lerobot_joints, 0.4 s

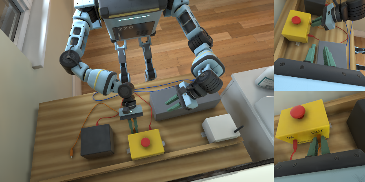R joints 111 22 -94 81 -145 60 75, 726 -104 53, 76 1 -65, 2 -100 1, 11. L joints 106 13 -43 48 -94 91 -62, 680 74 168, 1 -67 -74, -100 2 -3, 25. Torso joints 361. Base. Camera 989 -84 869, -51 3 -86, 16 98 -6
{"right_j1.pos": 111.3, "right_j2.pos": 22.4, "right_j3.pos": -94.3, "right_j4.pos": 80.8, "right_j5.pos": -145.5, "right_j6.pos": 60.2, "right_j7.pos": 74.9, "right_grip.pos": 10, "left_j1.pos": 106.4, "left_j2.pos": 12.5, "left_j3.pos": -42.9, "left_j4.pos": 48.5, "left_j5.pos": -93.5, "left_j6.pos": 90.9, "left_j7.pos": -62.0, "left_grip.pos": 23, "t1.pos": 360.7, "forward.pos": 0.0, "left.pos": 0.0, "turn_left.pos": 0.0}

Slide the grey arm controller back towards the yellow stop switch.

{"right_j1.pos": 112.0, "right_j2.pos": 23.2, "right_j3.pos": -94.0, "right_j4.pos": 82.6, "right_j5.pos": -145.0, "right_j6.pos": 61.4, "right_j7.pos": 74.9, "right_grip.pos": 23, "left_j1.pos": 106.6, "left_j2.pos": 13.0, "left_j3.pos": -43.6, "left_j4.pos": 49.4, "left_j5.pos": -94.1, "left_j6.pos": 91.4, "left_j7.pos": -61.1, "left_grip.pos": 23, "t1.pos": 360.7, "forward.pos": 0.2, "left.pos": 0.0, "turn_left.pos": 0.0}
